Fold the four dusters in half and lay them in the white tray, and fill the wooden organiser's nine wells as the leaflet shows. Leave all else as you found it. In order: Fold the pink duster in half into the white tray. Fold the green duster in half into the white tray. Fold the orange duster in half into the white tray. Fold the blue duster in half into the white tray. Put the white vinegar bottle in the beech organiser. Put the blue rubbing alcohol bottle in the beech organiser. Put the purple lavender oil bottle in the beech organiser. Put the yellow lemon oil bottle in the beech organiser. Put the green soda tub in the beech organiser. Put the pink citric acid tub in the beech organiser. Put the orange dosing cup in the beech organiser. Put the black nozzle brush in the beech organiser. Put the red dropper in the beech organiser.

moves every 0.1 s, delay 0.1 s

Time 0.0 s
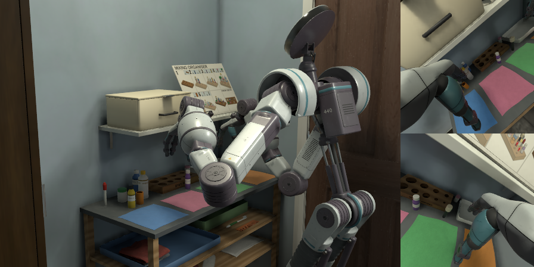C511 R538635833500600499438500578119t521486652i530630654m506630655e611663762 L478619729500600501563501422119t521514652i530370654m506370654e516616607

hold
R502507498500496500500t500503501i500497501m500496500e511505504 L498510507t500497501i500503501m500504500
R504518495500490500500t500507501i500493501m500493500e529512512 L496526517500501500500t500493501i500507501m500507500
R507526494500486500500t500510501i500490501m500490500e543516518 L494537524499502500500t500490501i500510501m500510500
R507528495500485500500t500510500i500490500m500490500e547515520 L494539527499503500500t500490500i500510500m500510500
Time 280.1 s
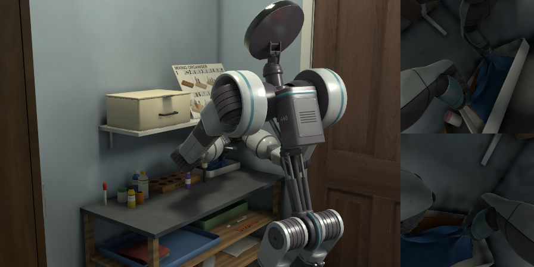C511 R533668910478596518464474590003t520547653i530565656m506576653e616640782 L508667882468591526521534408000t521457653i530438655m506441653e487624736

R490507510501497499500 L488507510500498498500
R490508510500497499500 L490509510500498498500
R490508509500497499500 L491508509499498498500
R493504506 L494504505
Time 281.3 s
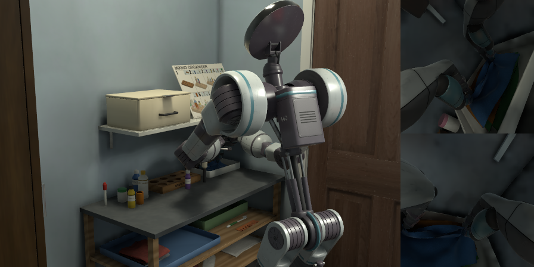C511 R527673915479596518458475587003t520547653i530565656m506576653e609634787 L502671888471593524526532409000t521457653i530438655m506441653e491621740

R499502500t501493500i500513501m500503502 Lt500504500i500491499m500485501
R499502500t501490500i500514500m500503501 L500502500t500507501i500484500m500485501
R499502501t501490500i500512499 L500502500t500507501i500486500m500489501
R500502501t500495500i500505499 L500502500
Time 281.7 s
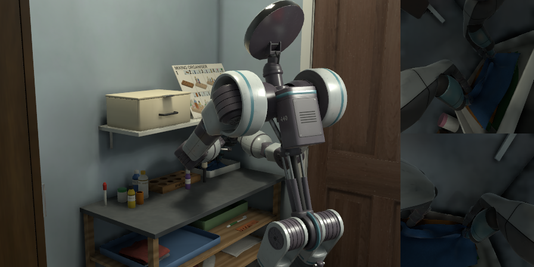C511 R527673915479596518458475587015t521541653i530575656m505578654e609634787 L502672888471593524526532409011t521460653i530429654m506427654e491622740

Ri500501499 L501501500
hold
hold
hold
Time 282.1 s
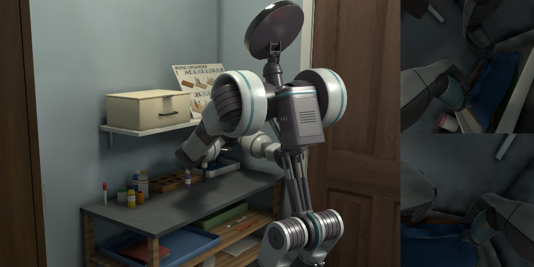C511 R527674916479596518458475587022t521536653i530579654m505579654e609634787 L502672888471593524526532409022t521463654i530421655m506421655e491622740

hold
R501496499 L500496499e496497501
R502491498 L501491499e494496500
R503487498500501500500 L501487499501500501500
R503488497 L502488498
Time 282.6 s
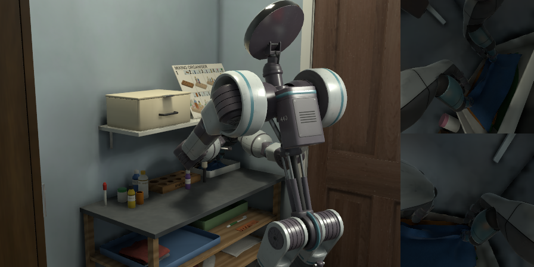C511 R527671915479596518458475587022t521536653i530579654m505579654e610634787 L502670888471592524526532409022t521463654i530420655m506421655e490621740

R505489495500502501500 L504489496501500502500
R507490493 L506490493
R508492492500502501500 L508491491501501502500
R508491492500503501500 L507491491501501502500
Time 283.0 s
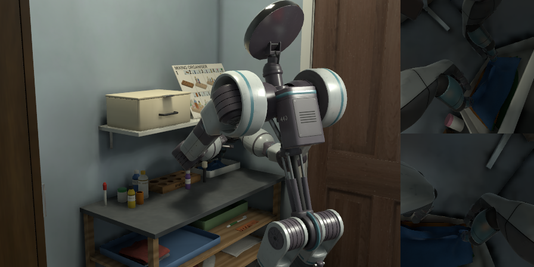C511 R529667913478596518460474588022t521536653i530579654m505579654e612636786 L504665885469591526525534409022t521463654i530420655m506421655e488622739

R508492491500503502500 L508493491501501502500
R508495489500502502500 L508495490502500503500
R508497489500502501500 L508496489502500503500
R508496489500502501500 L509495489502500502500
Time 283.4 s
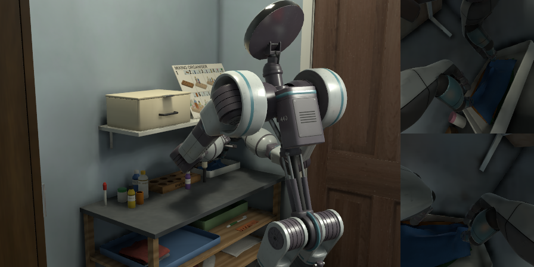C511 R533664909476595519464473589022t521536653i530579654m505579654e616640782 L507663881465589528523537410022t522463654i530420655m506421655e486624736

R508495489500502502500 L509495489502500502500e495503495
R508496490500502502500 L509497489501500502500
R505498494 L505498493501500502500
R502499498
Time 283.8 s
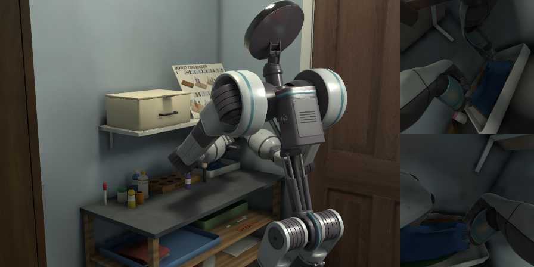C511 R536662904475595521468472590022t521536653i530579654m505579654e619644778 L511661877463588531522540411022t522463654i530420655m506421655e484626733

hold
hold
hold
hold
hold
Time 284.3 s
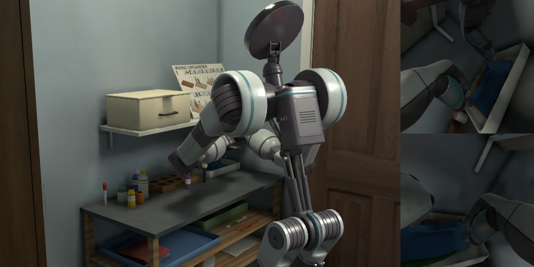C511 R536662904475595520468472590022t521536653i530579654m505579654e620645778 L511660877462587531521541411022t522463654i530420655m506421655e484626733

L500499500
hold
hold
hold
R508497489500501500500t500496500i500504500m500504500 L508498489499500500500
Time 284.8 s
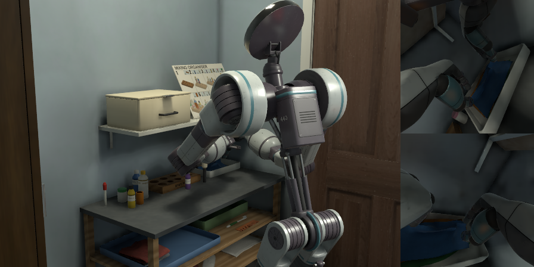C511 R536662904475595520468472590022t521536653i530579654m505579654e620645778 L511660877462587531521541411022t521463654i530420655m506421655e484626733

R517495479499502500500t500493500i500508500m500508500 L517495479499500499500
R523494473499502499500t500492500i500508500m500508500 L522493473
R523492473499502499500 L522491472499500499500e497508491
R522495467498499498500e529510484 L521494465497499496500e494509488
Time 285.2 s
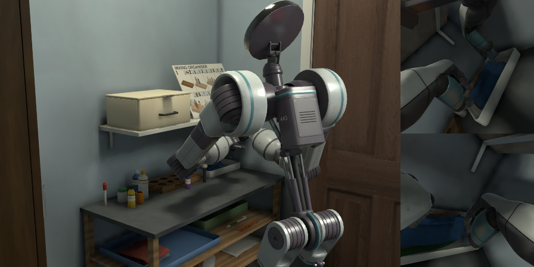C511 R543660896476595521470472591038t521529653i530587654m505587654e626649773 L518658868463588531521540411022t521463654i530420655m506421655e483630730

R522498461497496496500 L518497458495499494500e492512484
R523499458497494495500 L518499454494499493500e493515481
R521497458498495496500 L516497453494498492500e494515480
R510498463498498499500 L505497452499496494500e490517473
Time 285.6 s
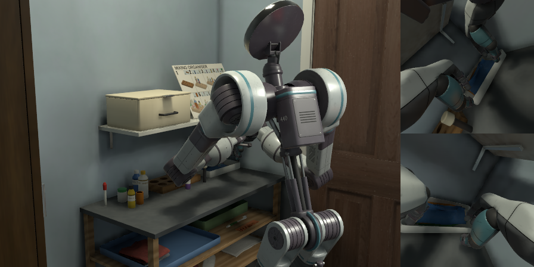C511 R553659880480596517464477590040t521528653i530588654m505588654e639653765 L526657851471592525525533409022t521463654i530420655m506421655e480635723

R498500468497501502500 L492499452504494496500e484519464
R490501471497503504500 L485502452507493497500e482520459
R489501472498504504500 L483501453508492497500e483518458
R491501472498505505500 L484501452508492498500e484517458
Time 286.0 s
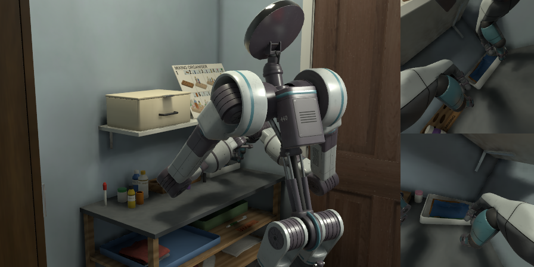C511 R552658866477596515467478592040t521528653i530588654m505588654e643657757 L524656831475592529535537414022t521463654i530420655m506421655e474642708

R492500472498505505500 L485500452508492498500e485515457
R492501471498504505500 L486501452507493498500e487514456
R490500472498504504500 L484500453508492497500e488511455
R486501472498504505500 L479501456509491497500e487509453
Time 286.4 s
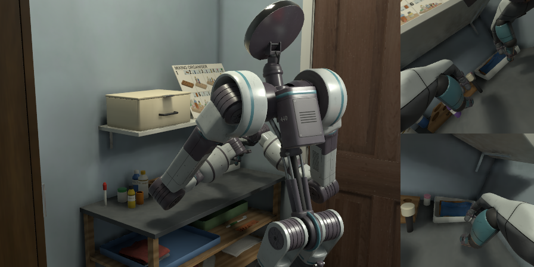C511 R548658854470594514474478594040t521528653i530588654m505588654e640663747 L518656811475589538545545423022t521463654i530420655m506421655e467649690

R483502472498504505500 L473501458511490497500e486507450
R481502472498505505500 L469501459512489496500e486505449
R481501472498505505500 L469500459512489496500e487502449
R481501471498505505500e497505484 L469500460512489497500e489500449
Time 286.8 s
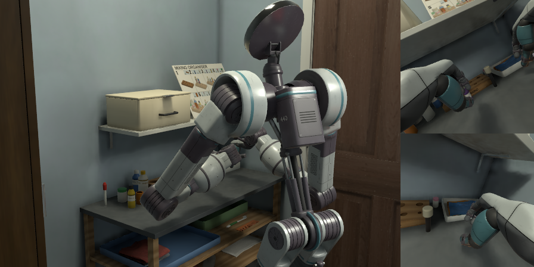C511 R540658840463592514484479596040t521528653i530588654m505588654e633669734 L505656792474583550559555441022t521463654i530420655m506421655e460652663

R481501471498505505500e502503487 L470500460512489497500e490497450
R482502472498505506500e500504486 L470501460512489497500e490495451
R482502472498505506500e501503488 L469500460513489496500e491493452
R481502472498505505500e503502490 L469501460513489496500e492491453
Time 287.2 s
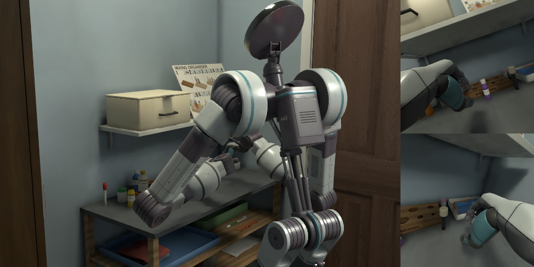C511 R533659830458589514492481598040t521528653i530588654m505588654e633670729 L494655777470575559568560458022t521463654i530420655m506421655e457651648

R481501472498504505500e504501493 L470501460512489497500e493489455
R481502471498504506500e503501492 L470500460512489497500e493487457
R481502471498505506500e504501495 L470501460512489497500e494486459
R478501472498505505500e498501497 L470501461513489497500e494485462
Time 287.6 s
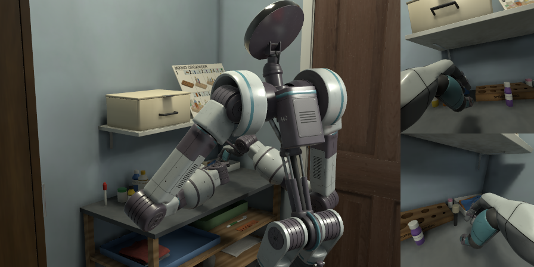C511 R525659817451586515500483599040t521528653i530588654m505588654e635671725 L481655761465566567577561480022t521463654i530420655m506421655e453646628

R475501473498504505500e496500500 L470503462512489496500e495484465
R473501474498504505500e493501500 L470503463512489496500e495484467
R474501474498504505500e493500502 L470503463512489497500e496483470
R474502474498504504500e491501501 L470503463512489497500e496482471
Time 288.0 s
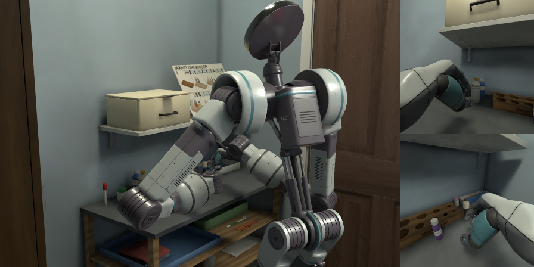C511 R514659806446583517508486599040t521528653i530588654m505588654e633671724 L469655745459556572582558502022t521463654i530420655m506421655e450638612

R474501474498504504500e492499506 L470503463512489496500e496482473
R474501473498504505500e494498512 L470503463512489496500e496482475
R476501475499503505500e492499507 L473503465511489497500e501486475
R485501485499502503500e492501500 L482502478507493499500e504494483
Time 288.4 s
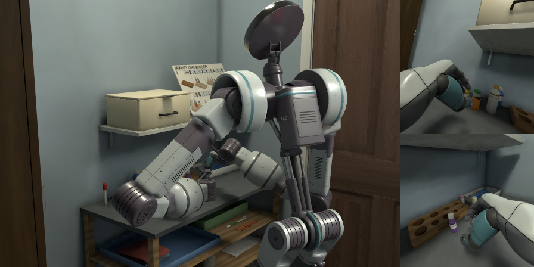C511 R503659795442579518515489598040t521528653i530588654m505588654e630671726 L456655729451545575583551524022t521463654i530420655m506421655e448630601

hold
R500501500
L500500501500499500500
hold
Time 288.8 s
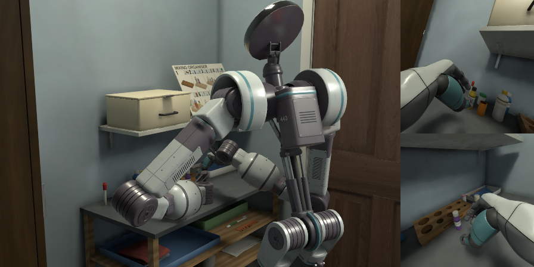C511 R500660792440578518517490598040t521528653i530588654m505588654e628671726 L453655726448542574582549529022t521463654i530420655m506421655e449628596

hold
L499501499
L499501499
hold
